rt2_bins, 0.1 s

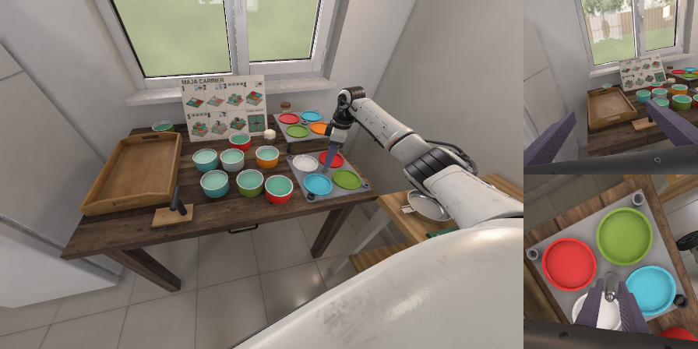R 524 -505 69, 0 0 -100, -69 72 0, 26. L 312 377 339, 91 -36 -22, -37 -93 -1, 128. Base. Camera 144 -33 546, 64 -29 -72, -41 -91 0

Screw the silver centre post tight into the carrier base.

0 128 129 128 128 128 172 202 128 128 128 128 128 128 0 128 128 128
